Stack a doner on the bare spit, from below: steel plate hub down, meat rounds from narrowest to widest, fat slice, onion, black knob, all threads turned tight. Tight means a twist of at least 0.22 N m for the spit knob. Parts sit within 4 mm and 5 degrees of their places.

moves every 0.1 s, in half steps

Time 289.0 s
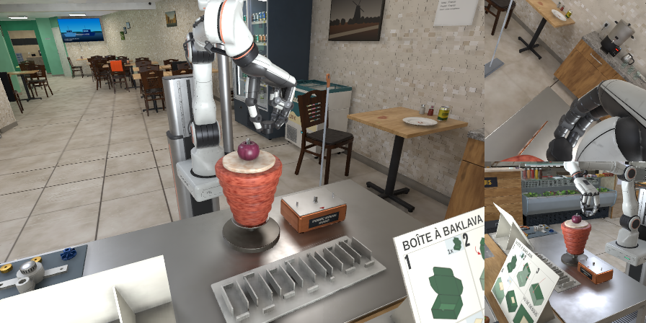C523 R517552449501600500585499553033t521538676i534593678m509592677r486560580l469559572e464504526

R437444445500524502500
R439464445499524504500
R445486448499522504500
R464512467500514502500
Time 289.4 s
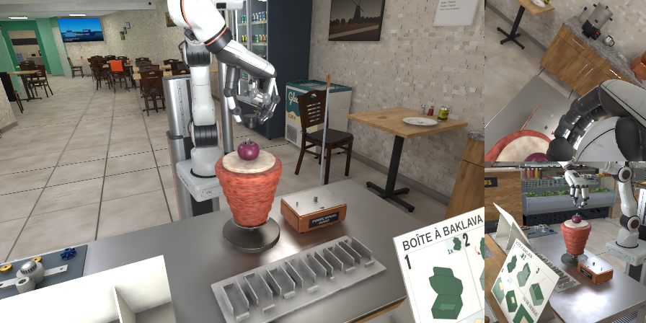C523 R506546439500600500592499540033t521538676i534593678m509591677r485561579l468560572e462506519

R484528486
R494524497
hold
hold
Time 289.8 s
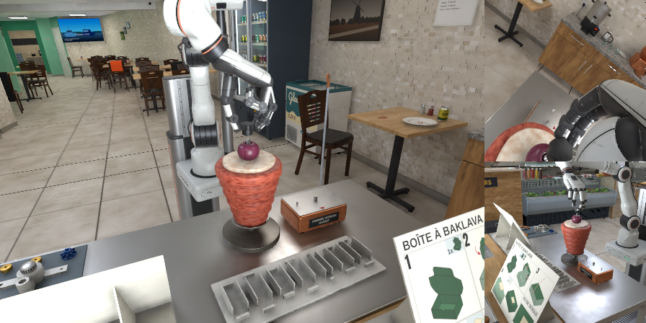C523 R504550436500600501593500538033t521538676i534593678m509591677r485561579l468560572e462506519

hold
R500498502498500500500
hold
R499504504
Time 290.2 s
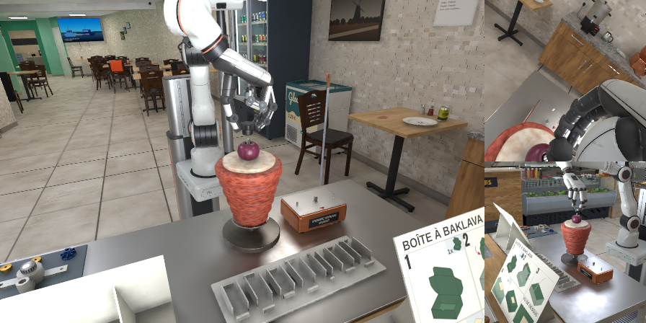C523 R504550437500600500593500538033t521538676i534593678m509591677r485561579l468560572e461506520

R499514504
R499520504
R499518504
R500514502
